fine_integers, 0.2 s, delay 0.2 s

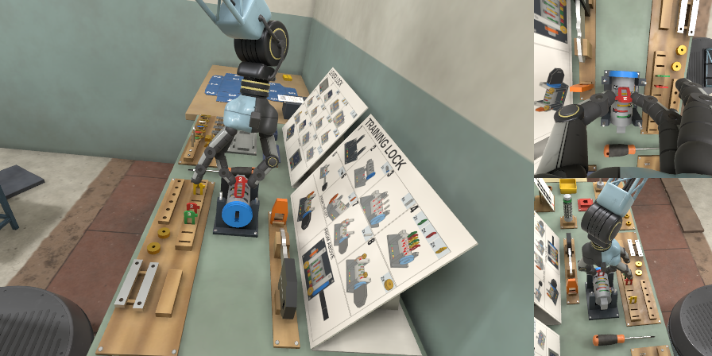R 742 -5 122, -10 -27 -96, -98 18 5, 24, tips 0 -25 176, 30 95 176, 0 23 178, -30 95 176. Camera 637 -550 487, 24 80 -54, 97 -21 12
74211,-513,12247,18482,-22052,2110,2401,0,-2465,17563,3034,9484,17616,0,2266,17766,-3034,9452,17645

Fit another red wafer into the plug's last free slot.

74138,-845,12205,18762,-22364,1654,907,0,-1333,17156,3034,9456,17627,0,570,17171,-3034,9498,17593
